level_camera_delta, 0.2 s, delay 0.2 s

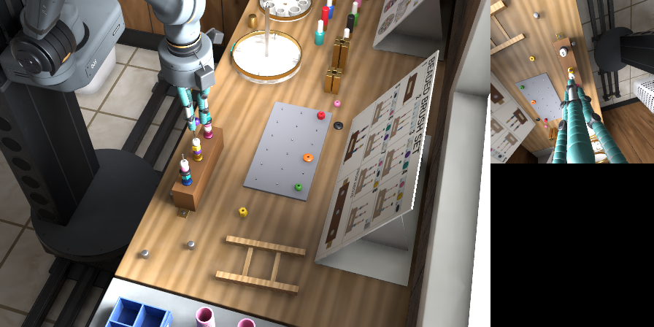R -125 928 857, 1 100 0, -99 1 -12, 16. Base. Camera 1122, -2 78 62, 100 2 0

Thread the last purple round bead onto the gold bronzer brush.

R495510498500500501497 B500500500
